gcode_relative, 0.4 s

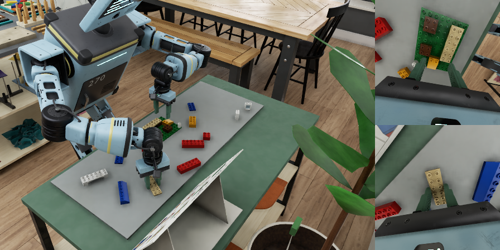R 602 -245 23, -1 -1 -100, -45 -89 1, 31. L 397 60 87, 0 0 -100, -100 -3 0, 55. Base. Camera 1175 -880 938, -45 66 -60, 81 59 4

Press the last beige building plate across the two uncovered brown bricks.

T1 G91 G1 X-0.1 Y0.0 Z2.9 A0.0 B0.0 C0.0 S0.3
T2 G91 G1 X51.7 Y80.8 Z3.1 A0.0 B0.1 C6.9 S54.7
